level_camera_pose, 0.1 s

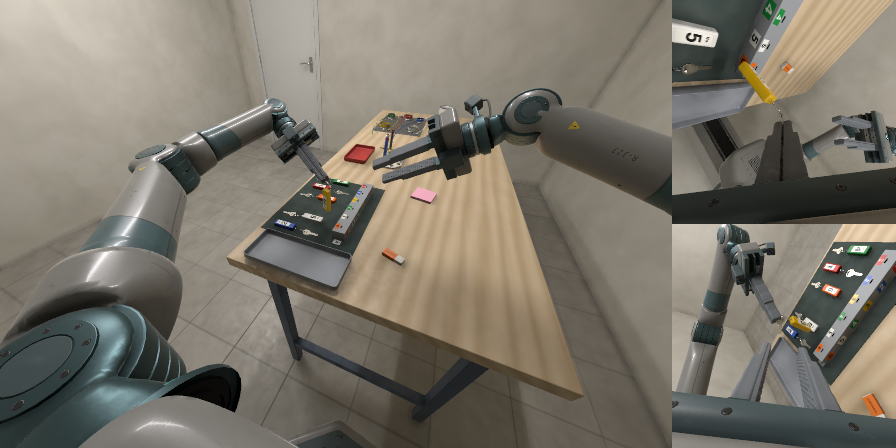R 108 238 471, -80 51 31, 57 80 16, 37. L -36 292 544, 57 43 -70, 80 -48 36, 1. Camera 469, 0 64 76, 100 0 0
R527559368420551531557580516037 L491573386557543430580452536001

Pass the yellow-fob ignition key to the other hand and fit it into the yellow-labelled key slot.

R541554361420552529557581515040 L493574388544558431589461524000
